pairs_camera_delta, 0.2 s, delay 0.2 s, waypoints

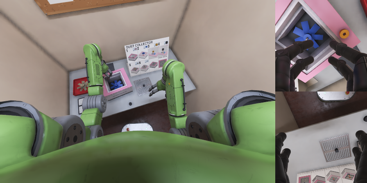R 160 5 644, 0 42 91, -100 4 -2, 126, tips 18 -74 147, 18 74 147, -18 74 147, -18 -74 147. L -259 -128 759, 0 42 91, -92 -34 16, 29, tips 19 23 147, 18 -22 146, -18 -22 146, -18 23 146. Base. Camera 1621, 0 -41 -91

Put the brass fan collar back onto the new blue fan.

R: position x=+1 y=+0 z=+0 | L: position x=-41 y=-11 z=-11 rotation rx=+0.1 ry=+15.2 rz=+34.0 grip=+1 thumb thumb_x=+0 thumb_y=+0 thumb_z=+0 index index_x=+0 index_y=-1 index_z=+0 middle middle_x=+0 middle_y=+0 middle_z=+0 ring ring_x=+0 ring_y=+0 ring_z=+0 | base forward=+0 left=+0 turn_left=+0.0
